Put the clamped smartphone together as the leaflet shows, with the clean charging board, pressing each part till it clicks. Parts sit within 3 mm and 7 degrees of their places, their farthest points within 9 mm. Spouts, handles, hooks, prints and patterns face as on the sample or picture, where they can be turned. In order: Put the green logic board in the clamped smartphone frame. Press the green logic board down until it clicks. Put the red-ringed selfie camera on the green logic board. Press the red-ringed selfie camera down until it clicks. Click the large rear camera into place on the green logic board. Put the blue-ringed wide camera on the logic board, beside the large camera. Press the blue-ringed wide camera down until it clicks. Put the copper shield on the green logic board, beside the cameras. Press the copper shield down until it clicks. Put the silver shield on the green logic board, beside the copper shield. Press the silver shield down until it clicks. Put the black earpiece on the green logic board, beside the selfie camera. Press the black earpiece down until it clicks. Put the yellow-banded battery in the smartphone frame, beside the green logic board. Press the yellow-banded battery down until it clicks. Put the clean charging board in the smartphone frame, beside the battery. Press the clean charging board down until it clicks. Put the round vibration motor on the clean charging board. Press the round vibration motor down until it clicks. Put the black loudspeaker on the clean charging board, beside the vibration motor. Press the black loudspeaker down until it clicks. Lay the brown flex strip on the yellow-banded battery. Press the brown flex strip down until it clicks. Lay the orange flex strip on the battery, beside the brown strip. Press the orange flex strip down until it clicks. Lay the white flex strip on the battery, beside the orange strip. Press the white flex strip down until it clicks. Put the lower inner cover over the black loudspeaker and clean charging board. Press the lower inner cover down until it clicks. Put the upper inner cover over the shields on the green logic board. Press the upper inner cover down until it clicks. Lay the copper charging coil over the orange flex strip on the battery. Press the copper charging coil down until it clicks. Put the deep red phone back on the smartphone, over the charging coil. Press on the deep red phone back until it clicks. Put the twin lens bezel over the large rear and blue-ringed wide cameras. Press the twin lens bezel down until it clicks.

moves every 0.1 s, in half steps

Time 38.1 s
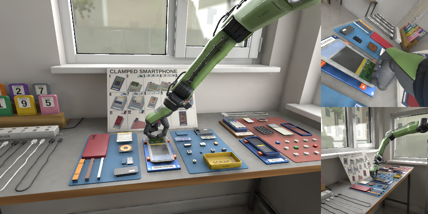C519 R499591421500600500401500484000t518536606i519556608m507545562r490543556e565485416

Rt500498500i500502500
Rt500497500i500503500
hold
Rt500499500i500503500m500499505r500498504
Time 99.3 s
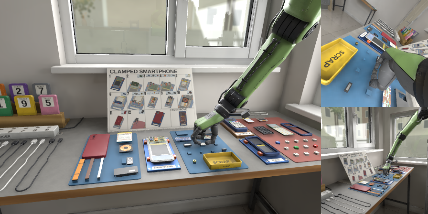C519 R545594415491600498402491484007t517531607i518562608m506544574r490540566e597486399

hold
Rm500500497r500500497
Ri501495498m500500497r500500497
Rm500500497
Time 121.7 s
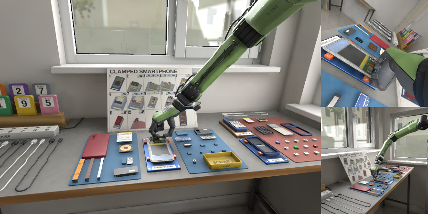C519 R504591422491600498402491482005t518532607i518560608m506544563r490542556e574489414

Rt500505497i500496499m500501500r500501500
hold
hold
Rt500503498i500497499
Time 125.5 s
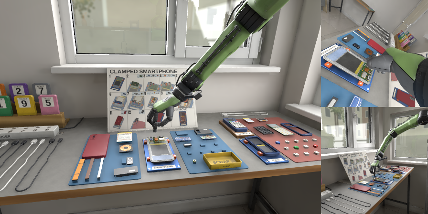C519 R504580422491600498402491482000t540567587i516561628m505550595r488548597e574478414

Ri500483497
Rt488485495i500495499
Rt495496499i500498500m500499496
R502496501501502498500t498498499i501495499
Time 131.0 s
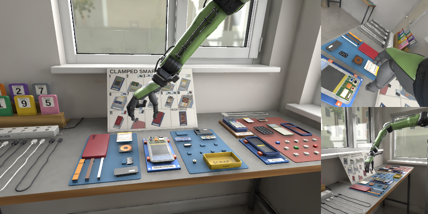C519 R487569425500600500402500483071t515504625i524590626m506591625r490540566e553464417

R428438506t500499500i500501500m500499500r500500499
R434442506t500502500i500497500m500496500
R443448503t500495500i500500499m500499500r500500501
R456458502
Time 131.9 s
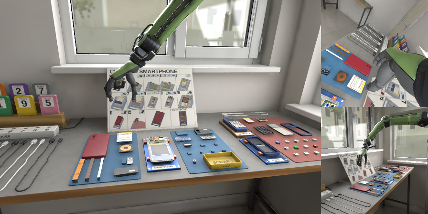C519 R466550426500600500401500483069t515505625i524589625m506588625r490540566e539452413

hold
R500508500e500508500
R500520500e500522500
R500534500e500534500
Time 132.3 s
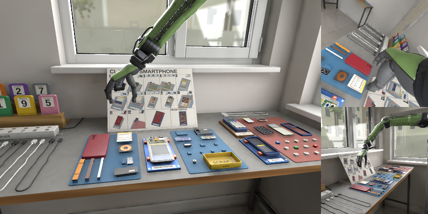C519 R467553426500600500401500483069t515505625i524589625m506588625r490540566e539454413

R500546500e500542500
R500556500e502546501
R498554499e500546500
R497550500e500544500
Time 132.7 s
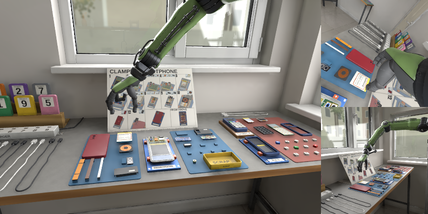C519 R467564426500600501401500484069t515505625i524589625m506588625r490540566e539464413

R496550502e500544500
R496550502e500544500
R496548502e500544500
R496548502e500544500
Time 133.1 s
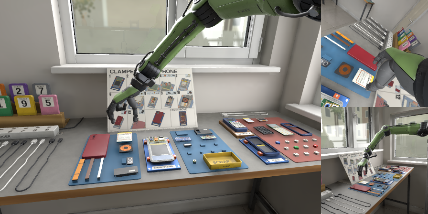C519 R467574426500600501401500484069t515505625i524589625m506588625r490540566e539474413

R496548502e500544500
R497544500e500544500
R497536500e498542499
R497520500e498526499
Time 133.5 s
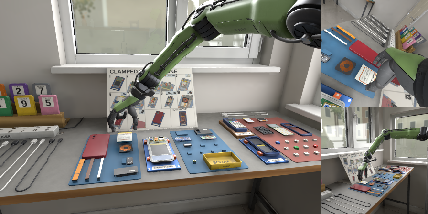C519 R467583426500600500401500484069t515505625i524589625m506588625r490540566e539484413

R498506499e498508499
hold
hold
hold
hold
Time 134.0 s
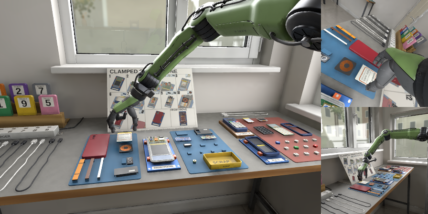C519 R466583426500600500401500483069t515505625i524589625m506588625r490540566e539485413

R501502498
R502502497
hold
hold
R500500500
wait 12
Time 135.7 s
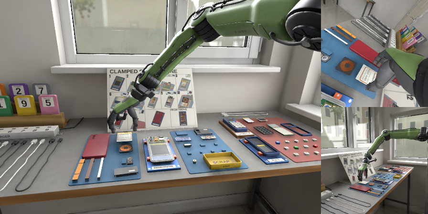C519 R467583426500600500401500483069t515505625i524589625m506588625r490540566e539485413

R500504500
R500518500e500518500
R500532500e500532500
R500538500e500538500
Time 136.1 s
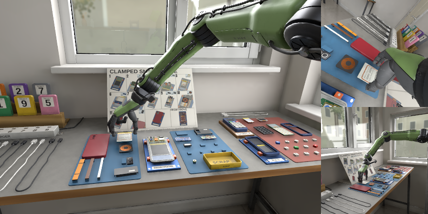C519 R467587426500600500401500483069t515505625i524589625m506588625r490540566e539489413

R500532500e500532500
Re500516500
R498502499
hold
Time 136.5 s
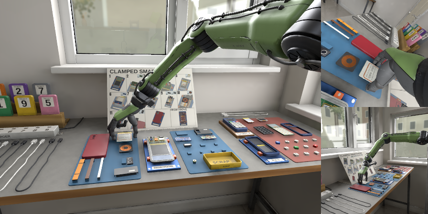C519 R467591426500600500401500483069t515505625i524589625m506588625r490540566e539493413

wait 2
Rt500505500i500493500m500492500
Rt500510500i500490500m500490500
Ri500496500m500495500
Rt500497500i500496500m500501500
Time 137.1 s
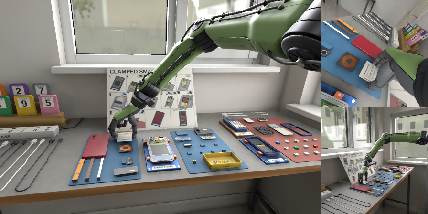C519 R467591426500600500401500483057t515510625i524582626m506582626r490540566e539493413

Rt500501500i500498500m500498500
Rt501506500i500496500m500494499r500500497
Rt501512499i500496500m500493499
Rm500495499r500500497
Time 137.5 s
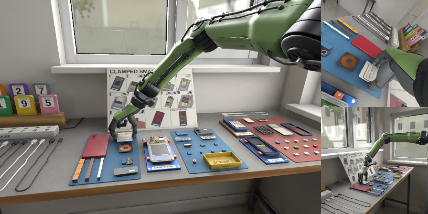C519 R467591426500600500401500483057t515509625i524581626m506581625r490540564e539493413

Rt500512499i499494499m500494499r500500497
Rm500493499
Rr500500497
Rr500501497
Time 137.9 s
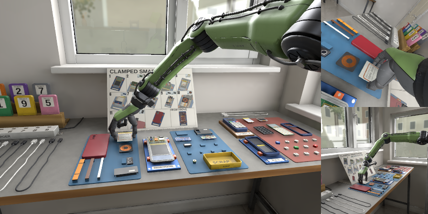C519 R467591426500600500401500483056t515510625i523580625m506580625r490540561e539493413

hold
R500496500m500494499r500501498
R500488500e500490500
R501476498i500495500r500501498e500476500
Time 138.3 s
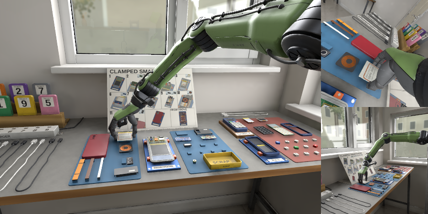C519 R467590426500600500401500483056t515510625i523580625m506580625r490542557e539492413

R501464498e500464500
R501452498e500458500
R501444498e498454499
R501442498e498454499
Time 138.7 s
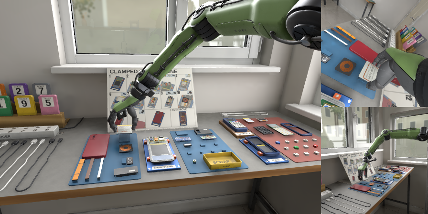C519 R466582426500600500401500483056t515510625i524580625m507580626r490542556e539483413

R503448500e500456500
R504450498e500456500
R504452498e500456500
R504450498e500456500
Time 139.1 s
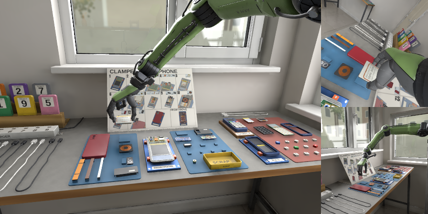C519 R466571426500600499401500483056t515510625i524580625m507580626r490542556e539473413

R504450498e500456500
R504450498e500456500
R504450498e500456500
R504450498e500456500
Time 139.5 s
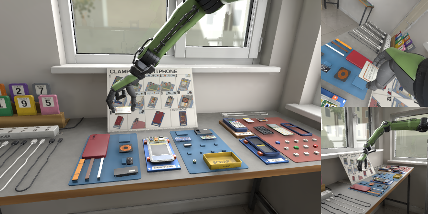C519 R466561426500600499401500483056t515510625i524580625m507580626r490542556e539463413

R504452498e500456500
R504458498e500458500
R504470498e502466501
R502484497500502500500e500482500
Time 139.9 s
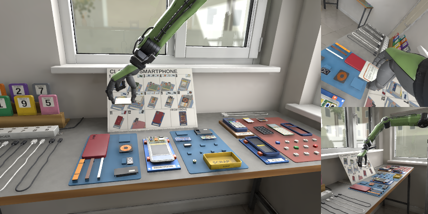C519 R467553426500600500401500483056t515510625i524580625m507580626r490542556e539454413

hold
hold
R499500502
hold
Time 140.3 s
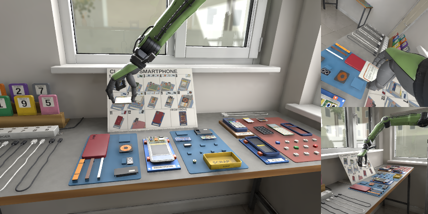C519 R467552426500600500401500484056t515510625i524580625m507580626r490542556e539454413

hold
R509510492
R523528482
R541546471
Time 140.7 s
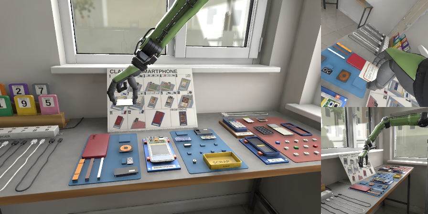C519 R469555424500600500401500484056t515510625i524580625m507580626r490542556e541455414

R557558460500498500500
R566564454
R569562454
R570558452
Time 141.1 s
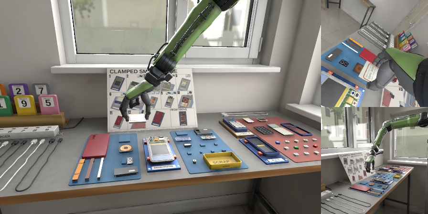C519 R483568415500600500401500483056t515510625i524580625m507580626r490542556e551463416

R571556451
R568550451
R562544456
R552534464500498500500
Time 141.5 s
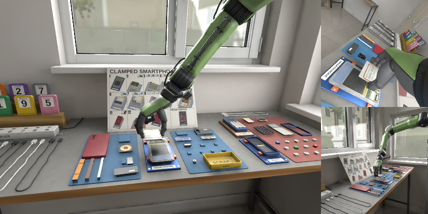C519 R497579405500600500401500483056t515510625i524580625m507580626r490542556e565473416

R537524473
R522514484
hold
hold
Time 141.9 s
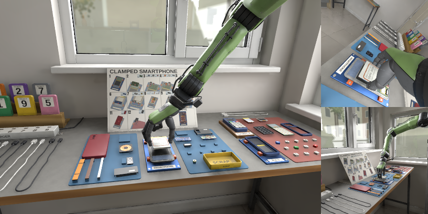C519 R503583401500600500402500482056t515510625i524580625m507580626r490542556e570477416

Rt502512499r500501500
hold
hold
hold
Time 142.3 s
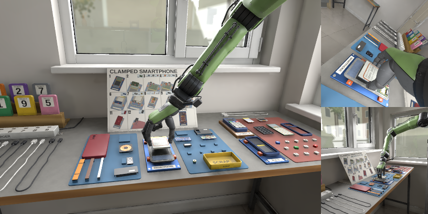C519 R503583402500600500402500482056t516510625i524581626m507580626r490543556e570477416

R499500502
Rt499512499
hold
hold
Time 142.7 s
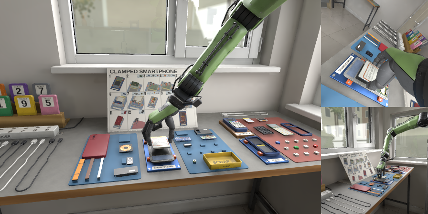C519 R503583402500600500402500482056t515510625i524581626m507580626r490543556e570477416

hold
R500510500e497510500
R500524500e497522500
R500530500e497528500
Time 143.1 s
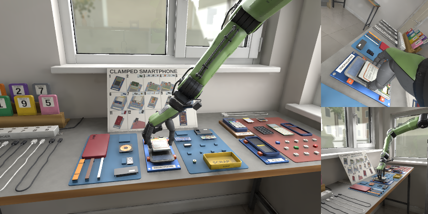C519 R503586402500600500402500482056t515510625i524581626m507580626r490543556e570479416

R498522499e497520500
hold
hold
hold
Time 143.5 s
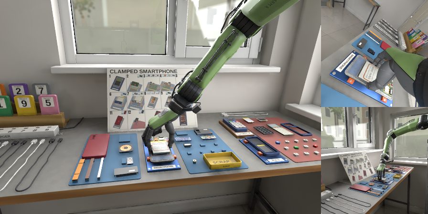C519 R503588402500600500402500482056t515509624i524579625m506580625r490543556e570482416

hold
hold
R500500500
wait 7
Rt501509500i500497500m500496500
Rt500503500i500499500m500499500
Rt500499500i500501500m500501500
Rt500498500i500503500m500503500
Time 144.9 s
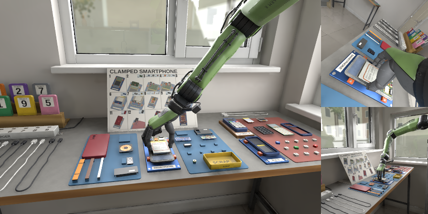C519 R502588402500600500402500482058t515507624i524579625m506580625r490543556e570482416

Rt500498500i500504500m500504500
Rt500497500i500506500m500505500
Ri500510500m500508500r500498504
Rt501500500i500511500m500509500r500499505
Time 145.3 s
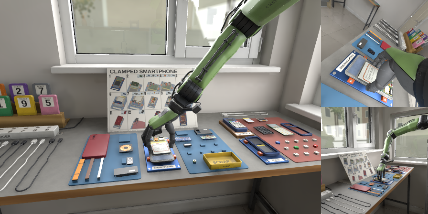C519 R503588402500600500402500482062t515504624i523580625m506582625r490543557e570482416

R497500500t500502500i501512500m500509501r500499505
Ri501512500m500509501r500499505
Ri501513499m500509501r500499505
Rt500501500i501514499m500509501r500499504
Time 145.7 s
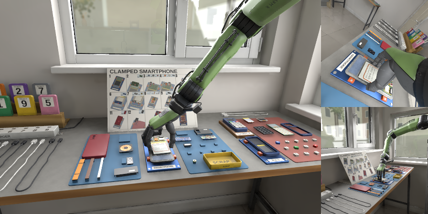C519 R503588402500600500402500482063t515506624i523582625m506584624r490541565e570482416

Ri501515499m500510501
Ri501516499
Ri501517498m500511501
Ri501518498
R493490500i501519498m500511502e497488500
R493474500i502519498m500512502e497472500
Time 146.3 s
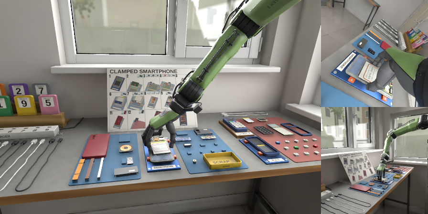C519 R503587402499600500402499483069t515506624i524590625m506589625r490540566e570482416

R496464499i501506500m500505501e497460500
R503464500i500491501m500494499e500464500
R504476501i499488502m500492499e500476500
Re501492498
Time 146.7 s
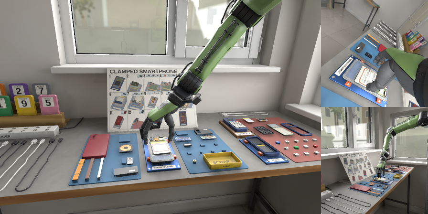C519 R502580402500600500402500482069t515506624i524591625m506590626r490540566e569475416

hold
Ri500498500m500499500
R498498499
hold
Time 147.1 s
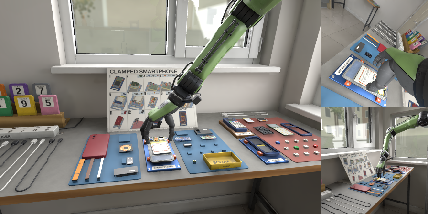C519 R502581402500600500402500482066t515506624i524587626m506588625r490540566e569475416

Rt505502501i500504500
Rt531519499i501515498m500510501r500499506
Rt552544487i502539486m500528500r499506531
Rt548565468i502544478m499550488r495547553
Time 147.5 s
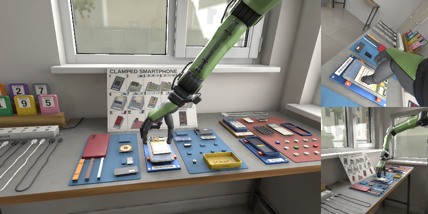C519 R502580402500600500402500482065t536516625i525598624m506594626r490539571e569475416

Rt516573455i501533479m498550478r494598527
Rt489557462m498534478r496590501
Rt482531478i501509491r495550482
Rt491509494i499501499m500503497
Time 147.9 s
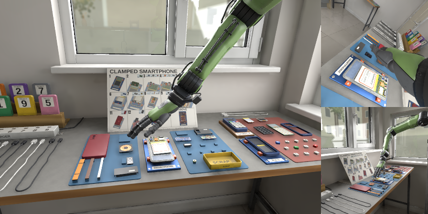C519 R502580402500600500402500482030t561601575i526640600m504652604r484637606e569475416

Rt498494506i494479517m499478516r499493505
Rt495479513i490446529m499431521r501457517
Rt484466512i493419521m501402488r505415497
Rt471457502i498429505m503423457r506417460
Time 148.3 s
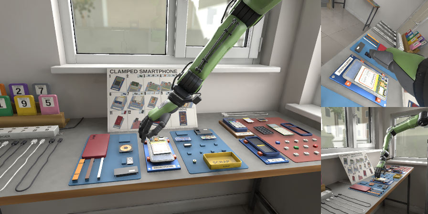C519 R502580402500600500402500482000t555589586i518604624m503601626r484608619e569475416

Rt472464494i501460497m503464453r505452451
Rt480476493i501487497r502487469
Rt491490498m500499492
Rt497497499m500500498r500500494
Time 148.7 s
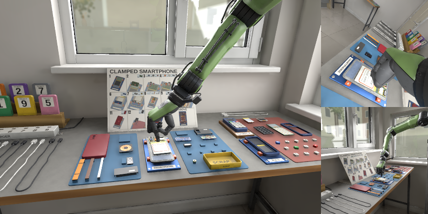C519 R502580402500600500402500482000t525546582i517550625m506544576r490540571e569475416

R500500507t499499499r500501495
R498500526t499499499
R499500539500502500500t499500499
R499500542t499500499
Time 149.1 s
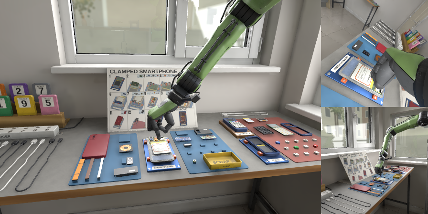C519 R502580406500600500402500483000t523543581i518546624m506544575r490540566e569474416

R499498532i499502501
R498498516t499501499i499502501
Rt499501500
hold
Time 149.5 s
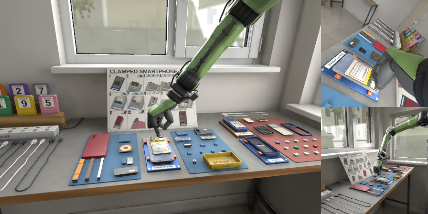C519 R502580411500600500401500483000t522544580i517547624m506544575r490540566e568474416

hold
R500504500
R500516500e503518500
R500530500e503530500
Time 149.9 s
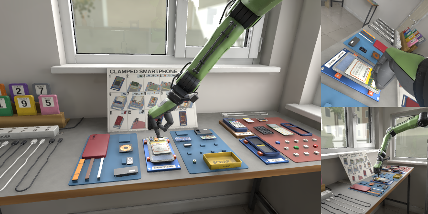C519 R502583411500600500401500483000t521544580i517547624m506544575r490540566e568475416

R500532500e500532500
R500522500e500522500
hold
hold
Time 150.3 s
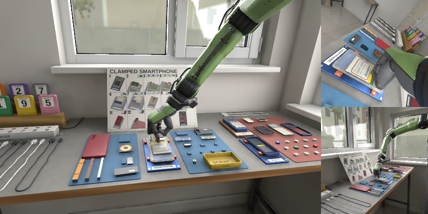C519 R502586411500600500401500483000t521544580i517547624m506544575r490540566e568480416

hold
hold
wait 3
R500502500
hold
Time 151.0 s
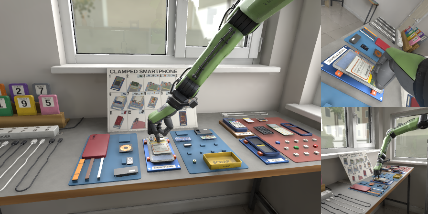C519 R502587411500600500401500483000t521544580i517547624m506544575r490540566e568480416

Ri500502501
hold
Ri500503501
Ri499503501
hold
R503500500
R504500501
R504502501500500497500i499503501
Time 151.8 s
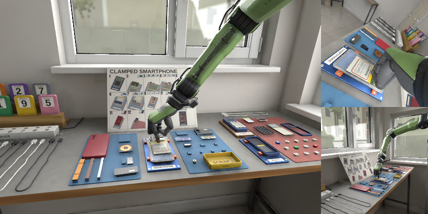C519 R502586411500600500401500483000t521544581i517548624m506544575r490540566e568480416

hold
R504502501
hold
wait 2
R506502502500502497500
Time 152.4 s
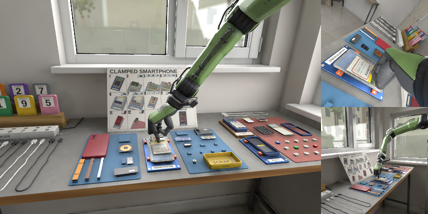C519 R502586411501600499401501483000t521544581i517549625m506544575r490540566e567479416

hold
R506502502
R508502503i500499500
Ri500499500
